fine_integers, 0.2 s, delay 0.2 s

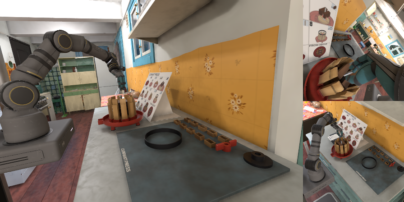R 447 202 196, -3 -11 -99, 24 -97 10, 18, tips 12 24 104, 18 54 105, 4 54 105. Base. Camera 358 -641 282, 29 93 -20, 95 -31 -8
44673,20215,19624,30154,3697,-620,1777,1245,2406,10425,1824,5443,10519,352,5442,10518,0,0,0

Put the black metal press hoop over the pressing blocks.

50203,9775,17902,28985,9809,-159,1801,1224,2383,10426,1823,5451,10518,355,5419,10524,0,10,1
